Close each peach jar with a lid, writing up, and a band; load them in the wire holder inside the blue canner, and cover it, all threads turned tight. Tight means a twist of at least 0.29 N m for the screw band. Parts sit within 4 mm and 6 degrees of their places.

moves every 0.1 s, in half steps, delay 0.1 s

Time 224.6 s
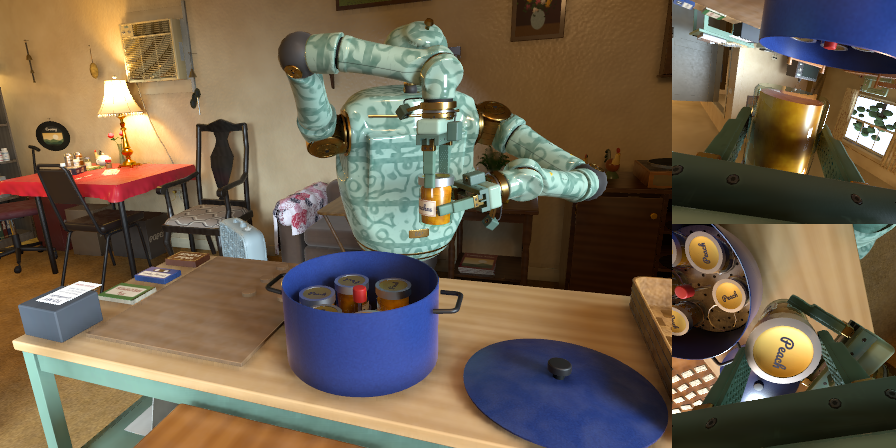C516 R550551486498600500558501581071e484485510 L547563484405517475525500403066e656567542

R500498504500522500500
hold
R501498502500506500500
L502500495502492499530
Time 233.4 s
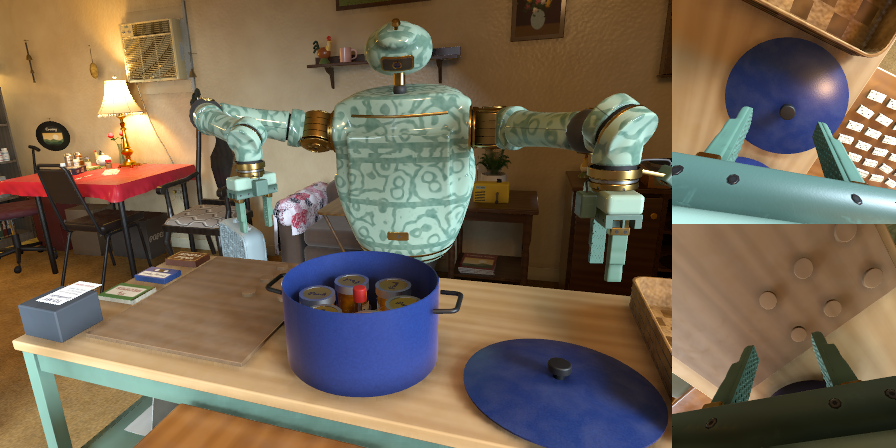C516 R449581525500600500576500565059e411515583 L599574419500600500479500402066e628529488

B502501473
B501501487
hold
hold
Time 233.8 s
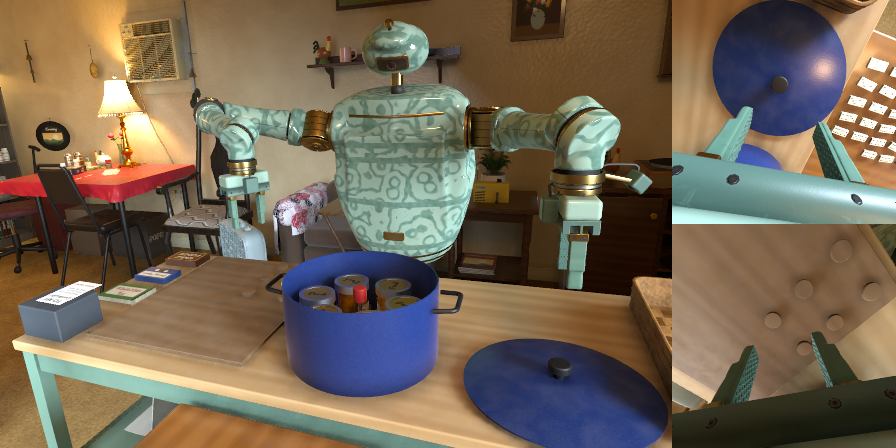C516 R444581531500600500580500559059e411515595 L587574415500600500472500404066e618529480

hold
hold
L500538500
L503578501
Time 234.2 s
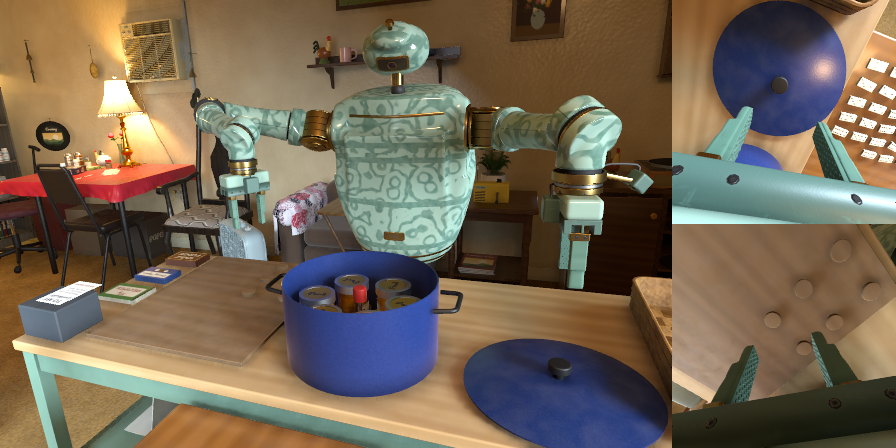C516 R444581531500600500580500559059e411515594 L587575415500600500473500404066e618529481

L504600500
L502598499
L500576500
L500548500
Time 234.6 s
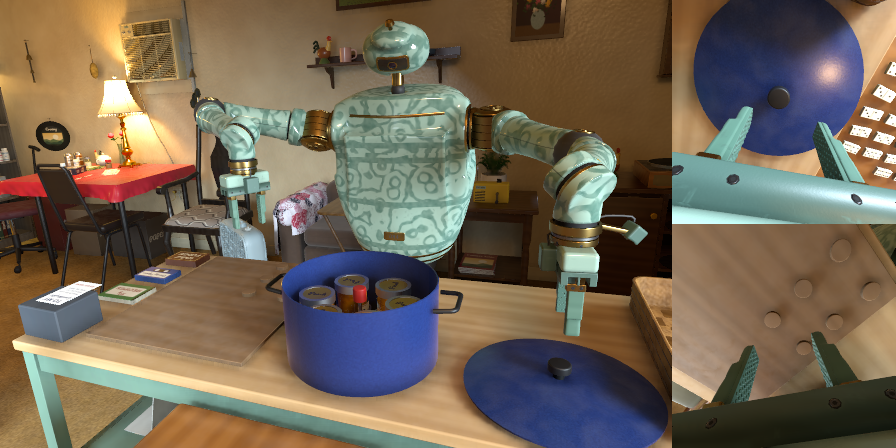C516 R444581531500600500580500559059e411515594 L588596415500600501473501404066e619538481

L500520500
L501506502
hold
hold
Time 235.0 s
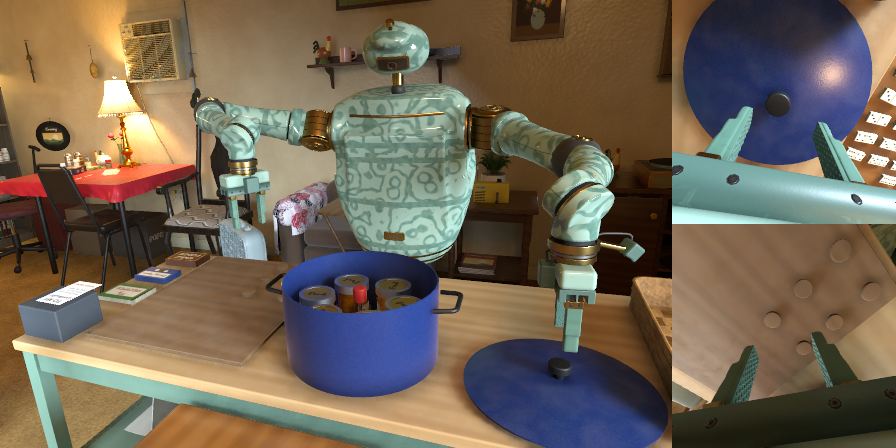C516 R444581531500600500580500559059e411515594 L588600415500600500473500404066e618541481

hold
hold
hold
L498498501
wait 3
L502524506
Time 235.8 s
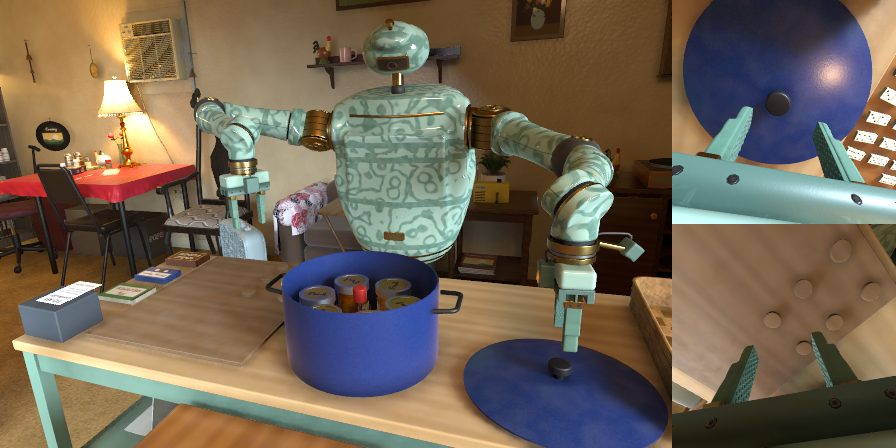C516 R444581531500600500580500559059e411515594 L587600415500600500473500404066e618541481

L502550512
L502560512
L501558508498502501500
L500546506
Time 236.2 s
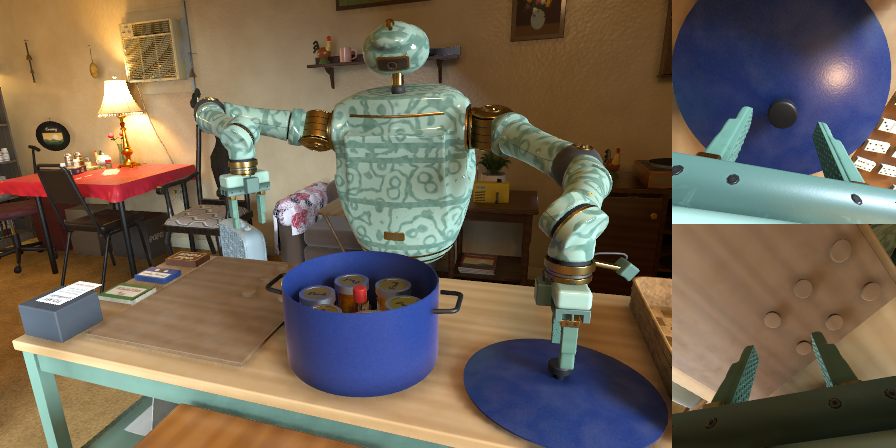C516 R444581531500600500580500559059e411515594 L588610417500600500473500404066e619545482

L501532504
L500520500
L500514500
L500508500
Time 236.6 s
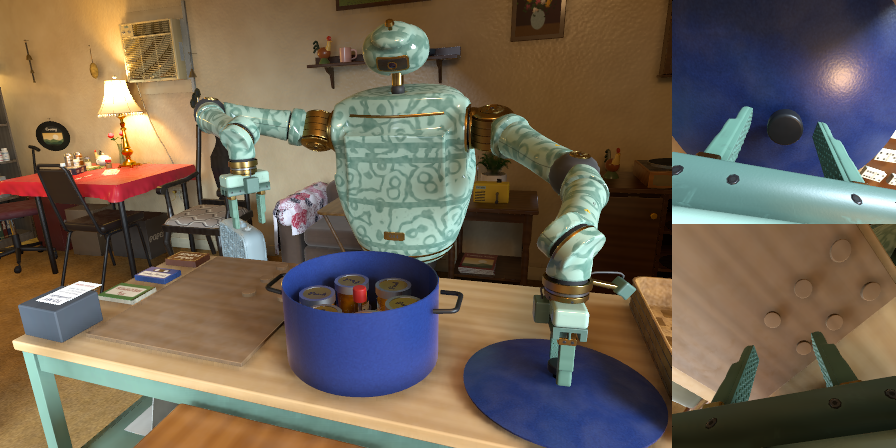C516 R444581531500600500580500559059e411515594 L588617418500600500472500404066e618549483

L501502502500500500460
L501498502500500500460
L501498502500500500476
hold
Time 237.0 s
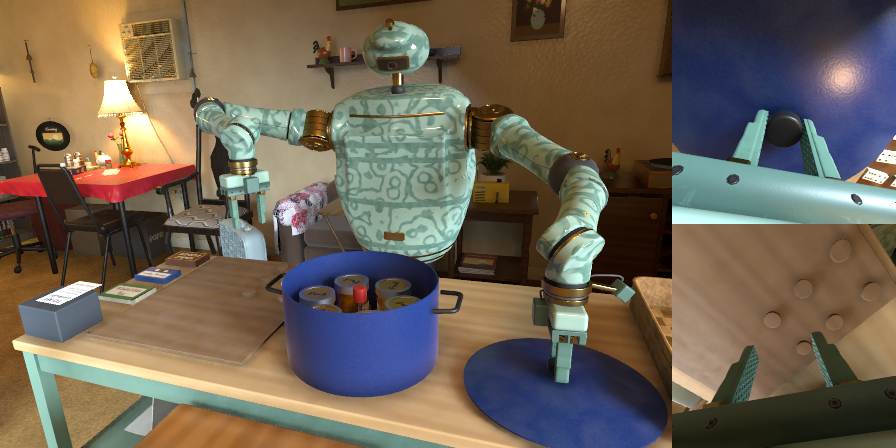C516 R444581531500600500580500559059e411515594 L588618418500600500472500404035e618550483

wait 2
L503480497
L505458496e507474495
L507434491
L510418488
L507398491500498500500
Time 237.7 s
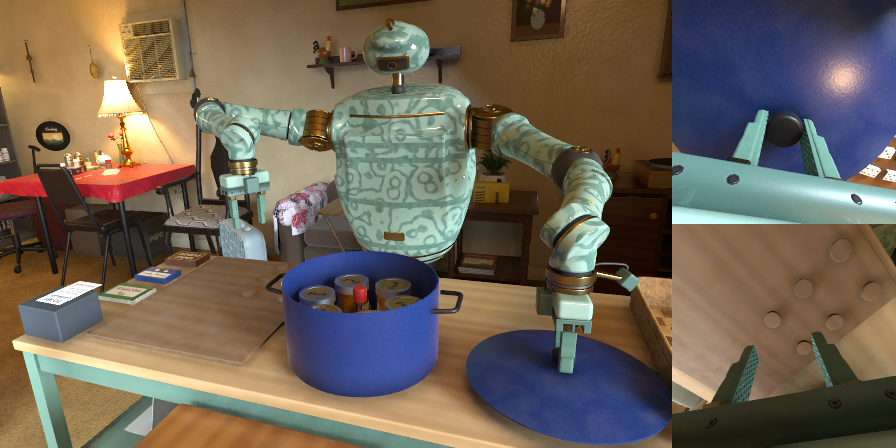C516 R444581531500600500580500559059e411515594 L589611417500600500472500404035e619546482

L503386497
L497378503
L488378509
L459398522
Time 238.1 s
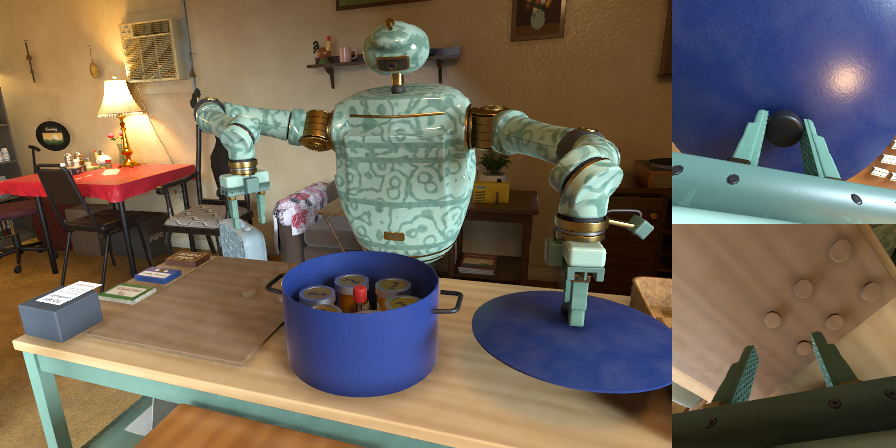C516 R444581531500600500580500559059e411515594 L589588415500600500473500404035e620536481

L428426536
L401454548e477470496
L390476554e467478493
L385490558e459486492
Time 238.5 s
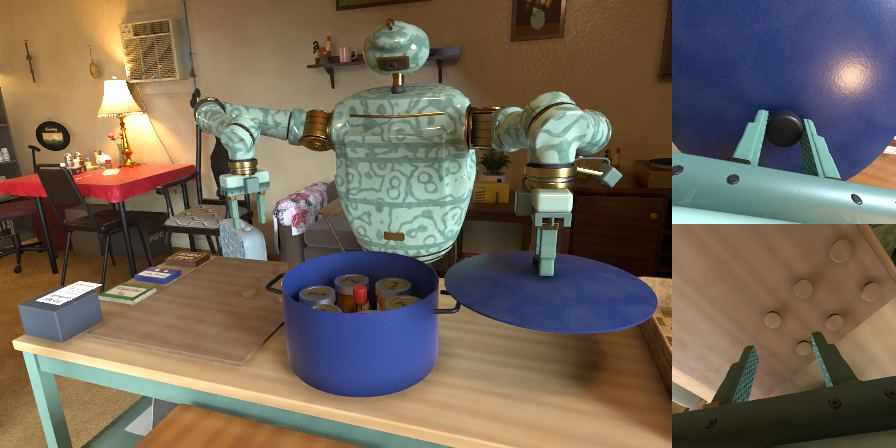C516 R444581531500600500580500559059e411515594 L576572422500600499473500404035e618528480

L385496558e453492494
L381496560e442492494
L383496559e434490495
L385496558501500502500e428490497
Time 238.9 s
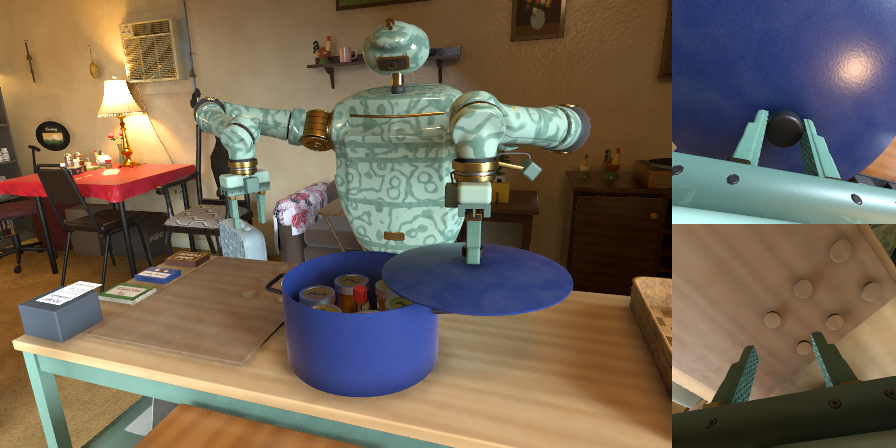C516 R444581531500600500580500559059e411515594 L552571433501600499473500404035e608526479

L387496557e423492501
L387496557501502502500e415490506
L391496556
L399496551
